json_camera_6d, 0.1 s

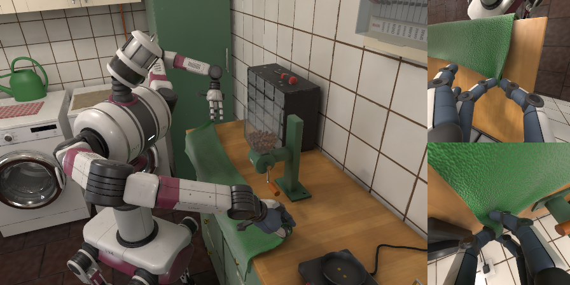R 214 249 949, 63 42 65, -21 -71 67, 0, tips 0 -4 145, 23 -6 143, 0 13 149, -23 -6 143. L -5 -124 1636, -6 100 5, -26 -6 96, 3, tips 0 11 144, 23 -78 145, 0 -10 147, -23 -78 145. Camera 1640, -6 -87 -49
{"right": {"position": [0.214, 0.249, 0.949], "rotation": [-0.744, 0.561, 0.362, -0.211, -0.712, 0.670], "gripper": 0.000, "thumb": [0.000, -0.004, 0.145], "index": [0.023, -0.006, 0.143], "middle": [0.000, 0.013, 0.149], "ring": [-0.023, -0.006, 0.143]}, "left": {"position": [-0.005, -0.124, 1.636], "rotation": [-0.963, -0.048, -0.265, -0.262, -0.061, 0.963], "gripper": 0.003, "thumb": [0.000, 0.011, 0.144], "index": [0.023, -0.078, 0.145], "middle": [0.000, -0.010, 0.147], "ring": [-0.023, -0.078, 0.145]}}

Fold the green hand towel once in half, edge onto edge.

{"right": {"position": [0.239, 0.250, 0.957], "rotation": [-0.744, 0.564, 0.357, -0.202, -0.700, 0.685], "gripper": 0.000, "thumb": [0.000, 0.010, 0.138], "index": [0.023, -0.006, 0.143], "middle": [0.000, -0.002, 0.143], "ring": [-0.023, -0.005, 0.144]}, "left": {"position": [0.019, -0.123, 1.645], "rotation": [-0.969, 0.043, -0.245, -0.247, -0.049, 0.968], "gripper": 0.000, "thumb": [0.000, 0.006, 0.142], "index": [0.023, -0.077, 0.145], "middle": [0.000, 0.000, 0.143], "ring": [-0.023, -0.077, 0.145]}}
